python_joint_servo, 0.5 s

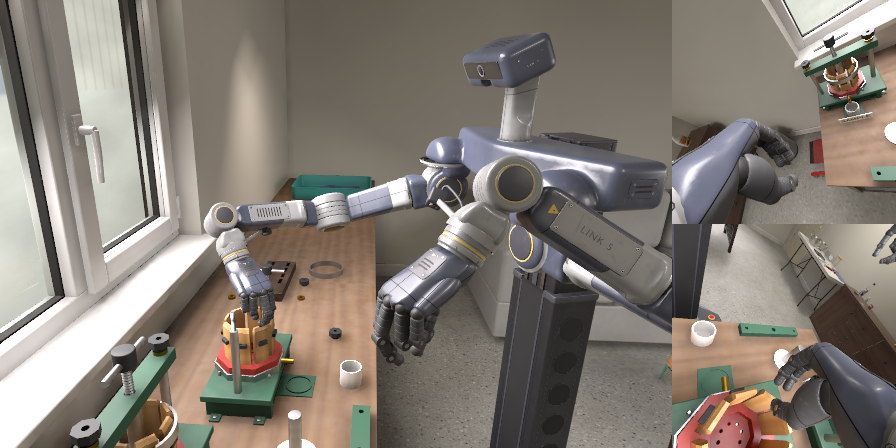R joints 11 76 -61 34 95 -101 -97, 566 -77 211, -1 0 -100, -52 85 1, 16, tips 15 31 124, 23 62 125, 7 62 125, -10 41 63, -22 39 58. L joints 92 91 -56 114 85 -89 31, 396 381 404, 0 0 -100, -98 -17 0, 16, tips 15 -31 125, 24 -63 125, 6 -63 125, -10 -41 66, -21 -39 60. Torso joints 609. Base. Camera 590 855 735, -20 -93 -31, -98 21 1
right.servo_j([0.187, 1.328, -1.066, 0.600, 1.664, -1.761, -1.699])
right.gripper.move(0.016)
right.move_thumb(0.015, 0.031, 0.124)
right.move_index(0.023, 0.062, 0.125)
right.move_middle(0.007, 0.062, 0.125)
right.move_ring(-0.010, 0.041, 0.063)
right.move_little(-0.022, 0.039, 0.058)
left.servo_j([1.603, 1.591, -0.970, 1.986, 1.488, -1.559, 0.543])
left.gripper.move(0.016)
left.move_thumb(0.015, -0.031, 0.125)
left.move_index(0.024, -0.063, 0.125)
left.move_middle(0.006, -0.063, 0.125)
left.move_ring(-0.010, -0.041, 0.066)
left.move_little(-0.021, -0.039, 0.060)
torso.move(0.609)
base.move(0.000, 0.000, 0.000)

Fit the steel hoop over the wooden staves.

right.servo_j([0.187, 1.343, -1.056, 0.607, 1.667, -1.778, -1.682])
right.move_thumb(0.015, 0.032, 0.124)
right.move_middle(0.007, 0.063, 0.125)
right.move_ring(-0.010, 0.041, 0.066)
right.move_little(-0.021, 0.039, 0.059)
left.gripper.move(0.017)
left.move_thumb(0.015, -0.032, 0.125)
left.move_little(-0.021, -0.039, 0.059)
